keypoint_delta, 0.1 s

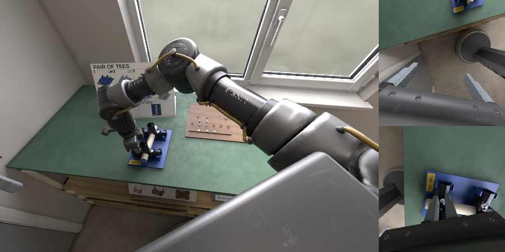R -231 580 345, 0 100 0, -30 0 96, 15. L -420 323 135, 0 100 0, 82 0 -57, 110. Base. Camera 656, 0 77 63, 100 0 0

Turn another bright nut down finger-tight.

R500500501494500504505500496 L500500500 B500500500
